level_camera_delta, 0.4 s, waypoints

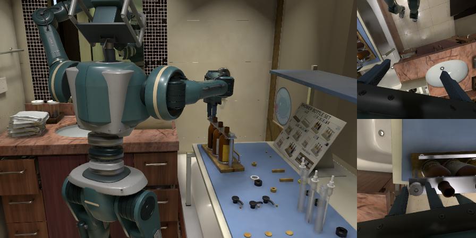R 174 422 1504, -1 100 -1, 39 0 -92, 37. L -308 48 1436, 0 100 0, -90 0 43, 110. Base. Camera 1462, 0 28 96, 100 0 0

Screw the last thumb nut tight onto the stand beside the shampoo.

R501499500500405500500 L500500500
